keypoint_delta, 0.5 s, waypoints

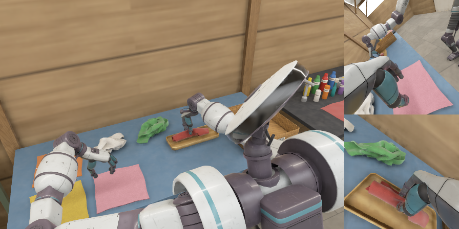R 62 1045 1407, 9 97 -22, -37 24 90, 10, tips 21 40 154, 30 71 155, 5 72 154. L -373 943 957, -3 100 8, -92 0 -39, 56, tips 21 -20 154, 30 -96 154, 6 -96 155. Base. Camera 1898, -2 55 84, 100 4 0

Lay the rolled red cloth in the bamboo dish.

R505507491493504514500498496t501509498i499494498m500498499 L500500500504500502496500498t500500500 B500500500
